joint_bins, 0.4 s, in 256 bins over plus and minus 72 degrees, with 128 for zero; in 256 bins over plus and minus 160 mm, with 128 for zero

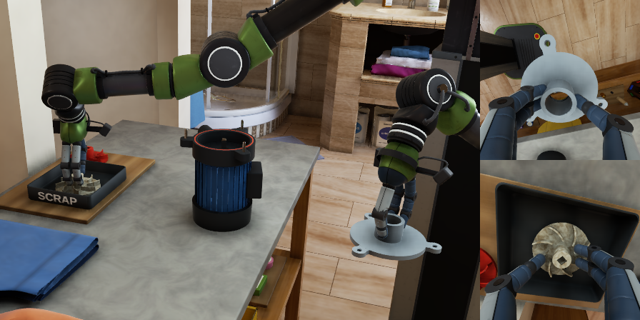R joints 60 48 37 -39 -86 -86, 346 -807 50, 2 1 -100, 87 49 3, 43, tips 0 -31 145, 12 29 146, -12 30 146. L joints -58 0 122 -29 -93 -140, 333 -89 124, 0 0 -100, 99 -16 0, 37, tips 0 27 144, 12 -27 146, -12 -28 146. Torso joints 630. Base. Camera 1212 70 588, -82 -43 -38, -48 88 4

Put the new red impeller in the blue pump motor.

130 125 141 128 124 117 92 128 128 128 128 128 128 128 128 128 128 128 128 128 128 128 46 128 128 128 128 128 128 128 128 128 128 128 128 128
